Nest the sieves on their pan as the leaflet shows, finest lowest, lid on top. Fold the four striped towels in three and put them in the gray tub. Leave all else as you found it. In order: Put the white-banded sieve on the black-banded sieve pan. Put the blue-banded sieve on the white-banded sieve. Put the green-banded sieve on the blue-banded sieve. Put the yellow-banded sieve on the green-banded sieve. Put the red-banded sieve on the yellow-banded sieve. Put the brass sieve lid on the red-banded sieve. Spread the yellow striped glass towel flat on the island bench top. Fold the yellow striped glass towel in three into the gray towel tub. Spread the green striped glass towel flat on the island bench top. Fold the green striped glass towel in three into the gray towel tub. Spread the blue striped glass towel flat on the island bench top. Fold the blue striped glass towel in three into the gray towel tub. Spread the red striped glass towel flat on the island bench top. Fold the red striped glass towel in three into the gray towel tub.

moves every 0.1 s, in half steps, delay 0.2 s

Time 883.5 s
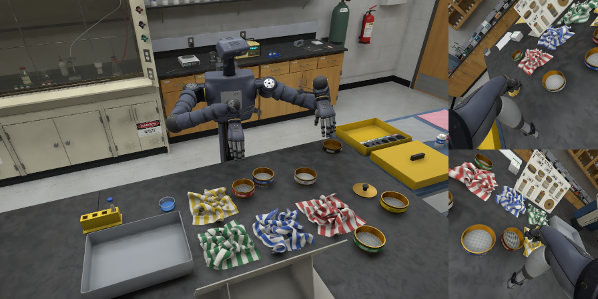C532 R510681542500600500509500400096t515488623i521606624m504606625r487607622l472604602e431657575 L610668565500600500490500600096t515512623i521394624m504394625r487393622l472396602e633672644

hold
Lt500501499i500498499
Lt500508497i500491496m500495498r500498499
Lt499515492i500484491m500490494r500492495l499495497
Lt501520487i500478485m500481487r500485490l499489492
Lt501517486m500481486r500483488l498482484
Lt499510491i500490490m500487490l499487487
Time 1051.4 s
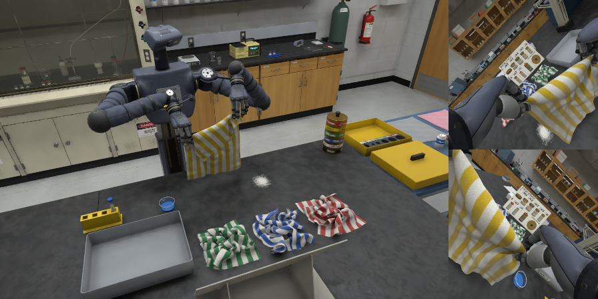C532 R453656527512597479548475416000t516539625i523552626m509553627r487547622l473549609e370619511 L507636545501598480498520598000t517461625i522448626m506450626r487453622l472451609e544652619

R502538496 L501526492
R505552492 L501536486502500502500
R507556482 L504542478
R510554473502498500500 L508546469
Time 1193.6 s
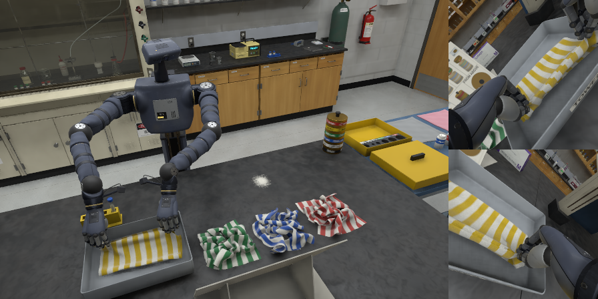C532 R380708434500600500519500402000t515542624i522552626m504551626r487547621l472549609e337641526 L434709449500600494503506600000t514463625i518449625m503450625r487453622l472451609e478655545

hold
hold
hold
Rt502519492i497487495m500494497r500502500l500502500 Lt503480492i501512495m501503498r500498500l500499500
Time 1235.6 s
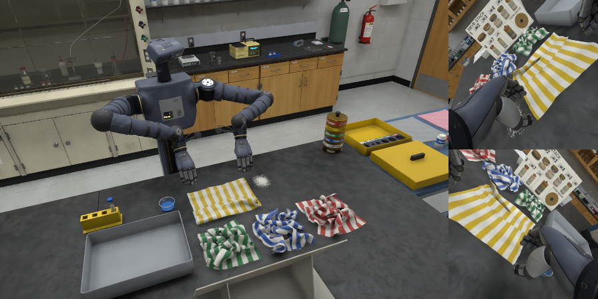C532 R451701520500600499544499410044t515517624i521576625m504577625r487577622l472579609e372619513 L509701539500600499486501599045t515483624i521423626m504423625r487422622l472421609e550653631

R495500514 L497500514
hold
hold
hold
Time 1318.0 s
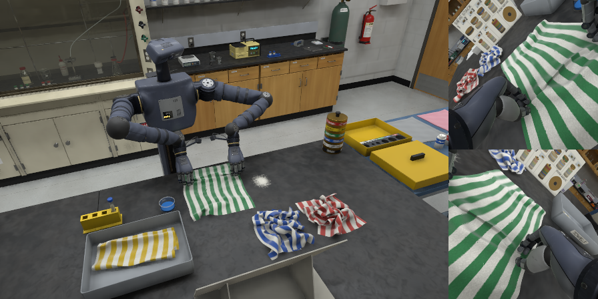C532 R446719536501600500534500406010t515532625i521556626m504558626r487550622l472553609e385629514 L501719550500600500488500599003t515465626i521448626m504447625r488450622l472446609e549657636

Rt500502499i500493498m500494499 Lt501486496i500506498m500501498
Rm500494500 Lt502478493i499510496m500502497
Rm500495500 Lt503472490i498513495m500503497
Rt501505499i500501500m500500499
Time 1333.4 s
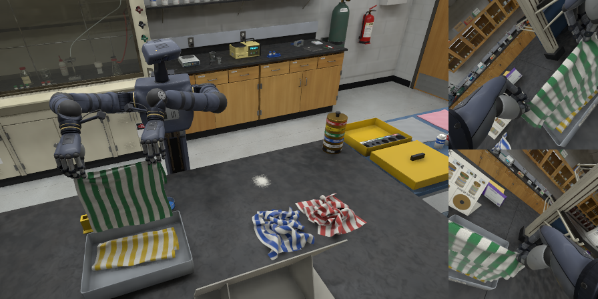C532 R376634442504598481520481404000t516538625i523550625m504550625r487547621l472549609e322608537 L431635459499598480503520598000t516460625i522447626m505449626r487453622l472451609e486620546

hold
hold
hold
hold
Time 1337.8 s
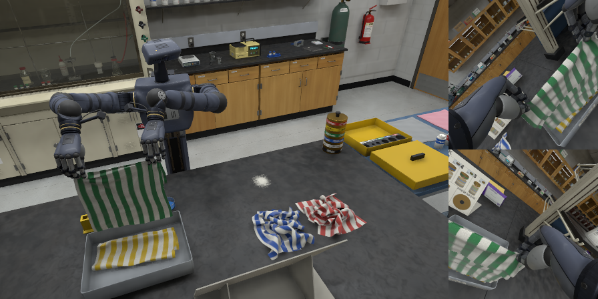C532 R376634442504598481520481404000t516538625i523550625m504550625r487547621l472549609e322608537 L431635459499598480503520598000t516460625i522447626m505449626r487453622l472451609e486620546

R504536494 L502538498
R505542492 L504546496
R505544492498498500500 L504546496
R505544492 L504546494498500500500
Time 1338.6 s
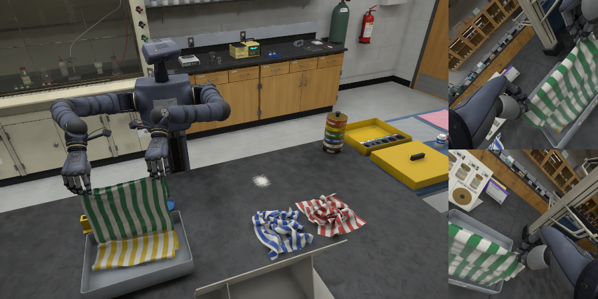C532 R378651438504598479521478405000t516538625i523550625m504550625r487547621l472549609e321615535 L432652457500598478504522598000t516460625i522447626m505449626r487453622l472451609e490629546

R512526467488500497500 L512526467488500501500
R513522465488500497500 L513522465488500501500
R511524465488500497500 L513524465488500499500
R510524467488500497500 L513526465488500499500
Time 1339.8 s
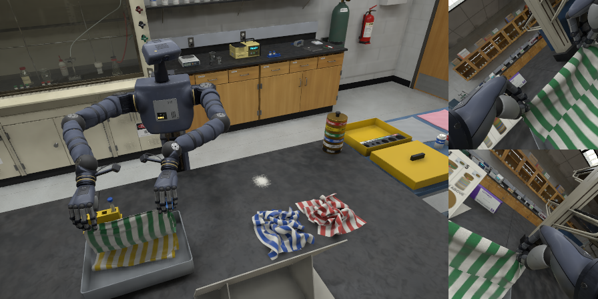C532 R385671418509589456519455413000t516539625i523550626m504549625r487547621l472548609e332630528 L439672436498589455503545589000t516460625i522447626m505449626r487453622l472451609e488644545

R510538475488500497500 L510538475488500501500
R510536475488500497500 L510536475488500501500
R508538477488500497500 L510536475488500501500
R508536477488500497500 L510534475490498499500
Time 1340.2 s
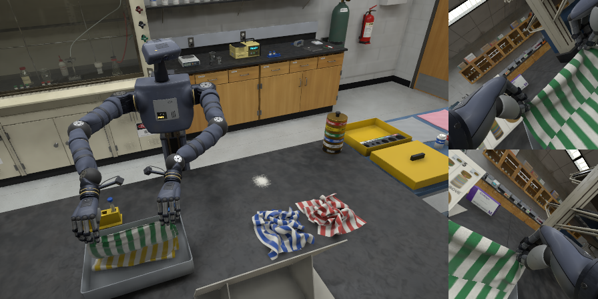C532 R387679412511585448518447417000t516539625i523550626m504549625r487547621l472548609e337638526 L441680430498585447503553585000t516460625i522447626m505449626r487453622l472451609e485649545

R508534477490500499500 L506532478490500499500
R505524482492500499500 L505524484492500501500
R503514490 L507516490494500502500
R500506496 L502506496
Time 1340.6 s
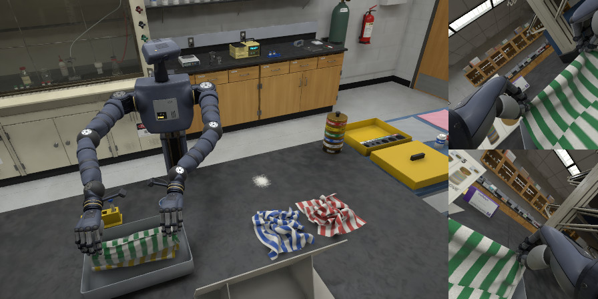C532 R389687406513581442518441421000t516539625i523550626m504549625r487547621l472548609e344647525 L443688424498581441503559581000t516460625i522447626m505449626r487453622l472451609e479655545

R500500500498500500500
hold
hold
hold
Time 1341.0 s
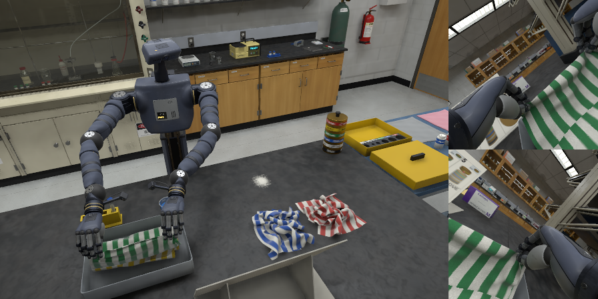C532 R389688405513580441518440422000t516539625i523550626m504549625r487547621l472548609e347650525 L443689423497579439503561579000t516460625i522447626m505449626r487453622l472451609e477657545

hold
hold
L502498502
hold
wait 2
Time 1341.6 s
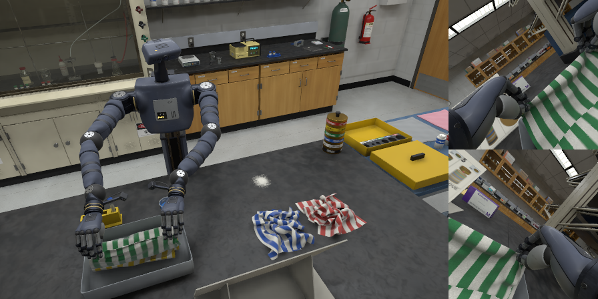C532 R389688405513580441518440422000t516539625i523550626m504549625r487547621l472548609e347650525 L443689423498579439503561579000t516460625i522447626m505449626r487453622l472451609e477657545

hold
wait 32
R500502504 L500500504502500500500
R497504510502500500500 L497504510
R493506518504500500500 L493506518504500498500
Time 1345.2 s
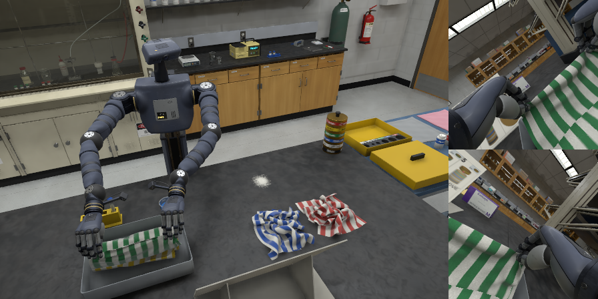C532 R389688405513580441518440422000t516539625i523550626m504549625r487547621l472548609e347650525 L443689423498579439503561579000t516460625i522447626m505449626r487453622l472451609e478657545

R490508523506500500500 L490510523506500498500
R490510529508500501500 L490508527508500499500
R490508529508500501500 L488508529508500501500
R490504529508500503500 L490504531508500501500
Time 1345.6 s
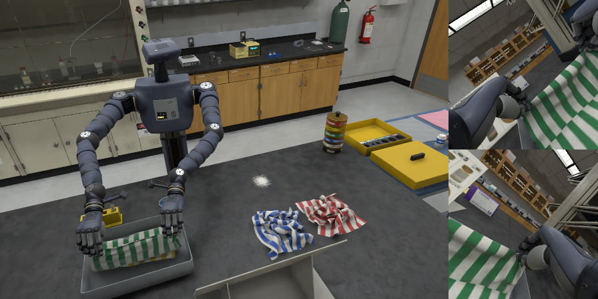C532 R388690409513581443518442421000t516539625i523550626m504549625r487547621l472548609e341650526 L442690427498581442503558581000t516460625i522447626m505449626r487453622l472451609e481658546

R490504531508500503500 L490504531510500501500e524494504
R490504531510500503500 L490504529510500499500e520490503
R490506531512500503500 L490504529510500499500
R490506529512500503500 L490508529512500499500
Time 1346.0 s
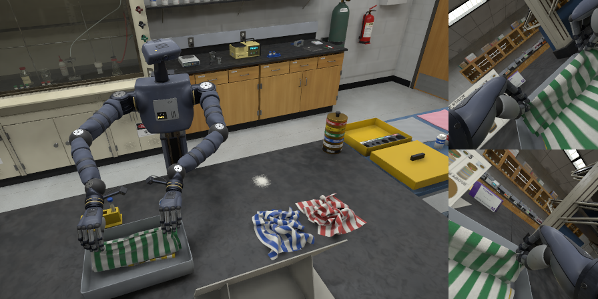C532 R385692416511585448518447417000t516539625i523550626m504549625r487547621l472548609e333648527 L440692434498585447503553585000t516460625i522447626m505449626r487453622l472451609e486658547

R492506525510500503500 L492508527512500501500
R495506520508500501500 L495504520508500501500
R495504512506500500500 L497502512506500500500
R498500506 L498502506
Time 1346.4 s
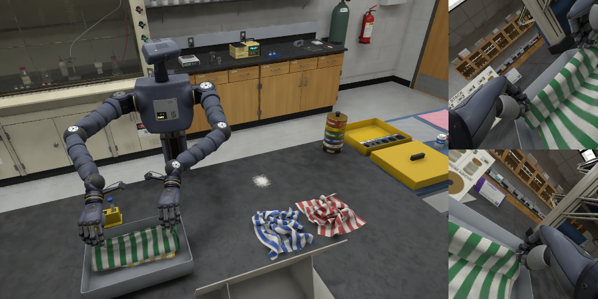C532 R383693422510589455519454413000t516539625i523550626m504549625r487547621l472548609e328645529 L437694440499589454503546589000t516460625i522447626m505449626r487453622l472451609e489657547

hold
R500500500
hold
hold
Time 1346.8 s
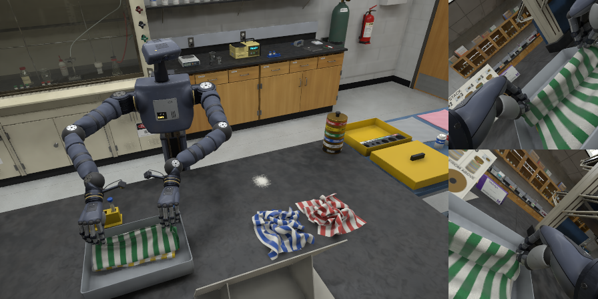C532 R383694424510590457519456412000t516539625i523550626m504549625r487547621l472548609e327644529 L437694442498590457503543590000t516460625i522447626m505449626r487453622l472451609e490657547

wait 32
R500502504502500500500 L500502504502500498500
R497506508506500502500 L497506508506500498500
R495510514512500503500e502480496 L495510514510500501500
R493514518516500503500 L493514518514500499500
R493516520516498505500 L493516520516500499500
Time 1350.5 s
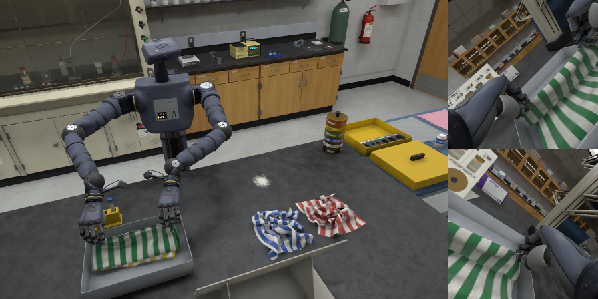C532 R382694425509591459519458411000t516539625i523550626m504549625r487547621l472548609e327643529 L437695443499591459503541591000t516460625i522447626m505449626r487453622l472451609e490657547

R492518521518498505500 L492516521518500499500
R492520521518500503500 L492520521518500499500e492488495
R495520520516500503500 L493522518516500499500e490494497
R495522518516500505500 L493522518516500499500e490502499
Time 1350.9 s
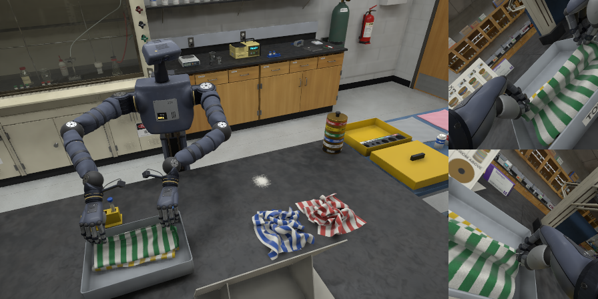C532 R381698429506595471521470407000t516539625i523550626m504549625r487547621l472548609e327639529 L435699447499595470503530595000t516460625i522447626m505449626r487453622l472451609e489657547

R495522516516500505500 L493522518516500499500e490504499
R495514512512500503500 L497514512512500501500e492496495
R495508508506500500500 L497508508508500501500e494498498
R498504504504500500500 L500502504
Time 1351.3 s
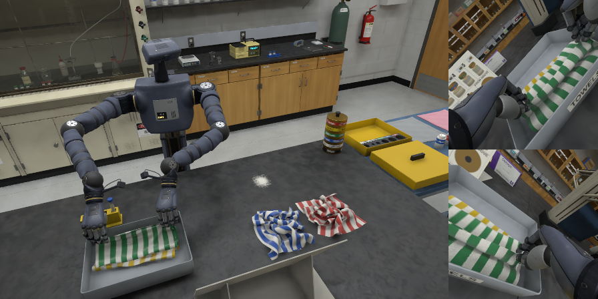C532 R379703434504598483522482404000t516539625i523550626m504549625r487547621l472548609e327638529 L433704452500598482503518598000t516460625i522447626m505449626r487453622l472451609e487656546

hold
hold
hold
hold
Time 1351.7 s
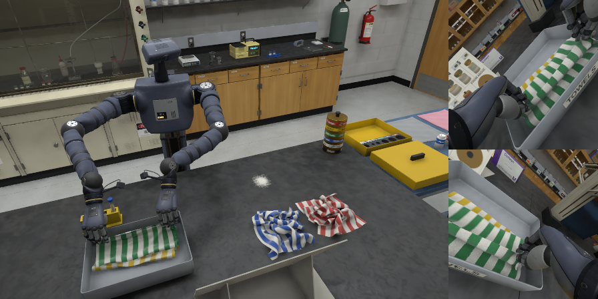C532 R379705435503599486522486403000t516539625i523550626m504549625r487547621l472548609e328638529 L433705453500599485503515599000t516460625i522447626m505449626r487453622l472451609e486656546

hold
hold
L500500500
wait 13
R498498504 L500498504502500500500
R497496508502500502500 L497498508
R495496514504500502500 L495496514504500500500
R495496520504500502500 L495496518506500500500
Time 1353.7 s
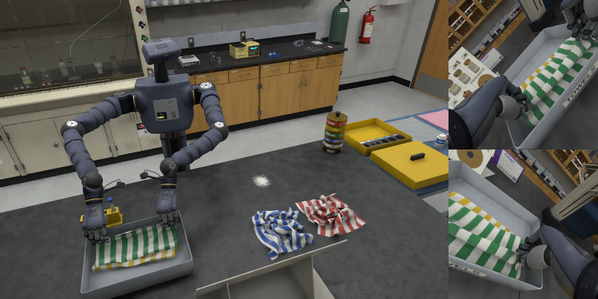C532 R379705435503599486522486403000t516539625i523551626m504549625r487547621l472548609e327638529 L433705453500599486503514599000t516460625i522447626m505449626r487453622l472451609e486656546

R495496518504502500500 L495494516506500500500
R495496510504502500500 L497496512
L500500506502500500500
hold
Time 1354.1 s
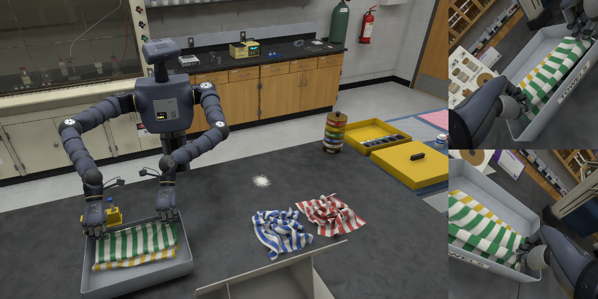C532 R378704439502599489521489403000t516539625i523551626m504549625r487547621l472548609e325637530 L432704457500599489503511599000t516460625i522447626m505449626r487453622l472451609e487656546

L500500500
hold
hold
hold
Rt501519492i497489496m501496498r500501500l500502500 Lt501480492i498513495m500505497r500498500l500498501
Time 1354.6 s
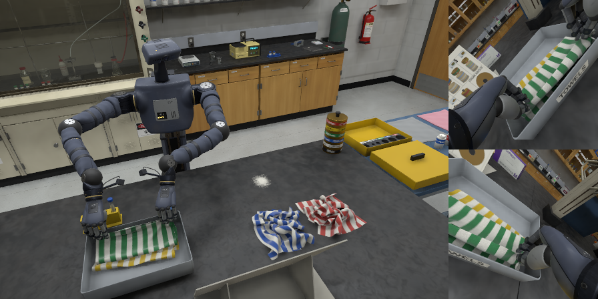C532 R377704439502599490521490403000t516539625i523551626m504549625r487547621l472548609e325637530 L432704457500600490503510599000t516460625i522447626m505449626r487453622l472451609e487656546

Rt500507496i498500499m500505499r499509501l499508501 Lt500493496i499503498m499496499r500492500l498492501
Rt499493499i499512500m500513500r500514501l499517501 Lt500508499i500491499m499487500r500484500l499484501
Rt500488500i499516500m500516500r500516501l500517500 Lt500513500i500486500m500485500r500483500l500483500
Rt500486501i499518500m500513501r501509499l501510499 Lt500515500i500486499m500487500
Rt500492501i499509499r500507499l501506499 Lt499509501i500492500m500494500r500493500l501494499
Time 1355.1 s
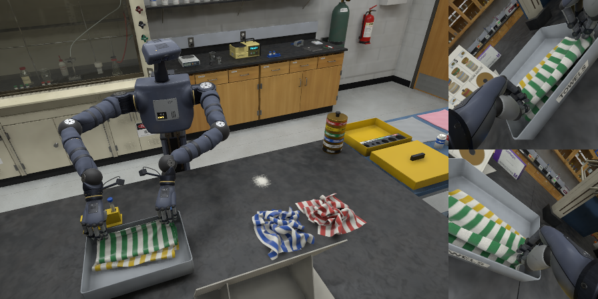C532 R377704439502599490521490403000t515539623i521553626m504554625r487555622l471556610e325637530 L432704457500600490503510599001t515460624i521445626m504445625r487446622l471444610e487656546

Ri500502499 Lt500503500i500499499
Rr500503500 Li500501500l501499500
Lt500499500m500501500
hold
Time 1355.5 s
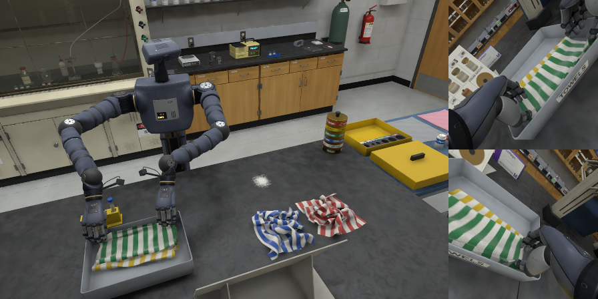C532 R377704439502599490521490403026t515526624i521568625m504567625r487566621l472568609e325637530 L432704457500600490503510599027t515474624i521432625m504433625r487433622l472431609e487656546

hold
R502492502 L500492500
R502482502 L500482500
R500468500500498500500 L502466498
R502458498 L502454498
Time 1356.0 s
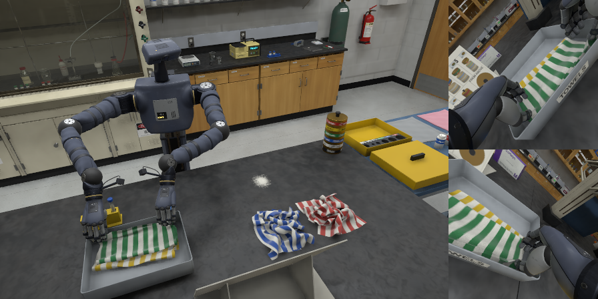C532 R378703439502599490521490403026t515526624i521567625m504567625r488567621l472569609e325636530 L432703457500600490503510599025t515473624i521433625m504433625r487432622l473431609e487655546

R502450496 L502448496
R504448494 L502448494
R503448492 L502448494e498470496
R503450492 L502450494e496466494
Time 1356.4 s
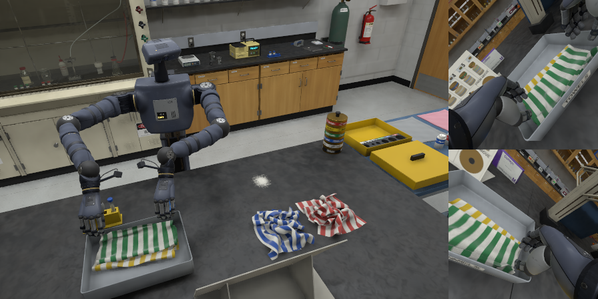C532 R378693438502599490522490403026t515526624i521567625m504567625r488567621l472569609e324633530 L432693456500599490503510599025t515473624i521433625m504433625r487432622l473431609e488651546

R502464496 L502464494
R502478498 L500478496
R500490498 L500490498
hold
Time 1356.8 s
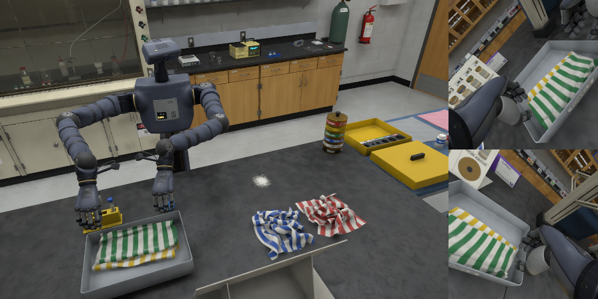C532 R378684437502599490522490403026t515526624i521567625m504567625r488567621l472569609e325629530 L432684455500600490503510599025t515473624i521433625m504433625r487432622l473431609e487645545

L500500500
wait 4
L498500500
hold
hold
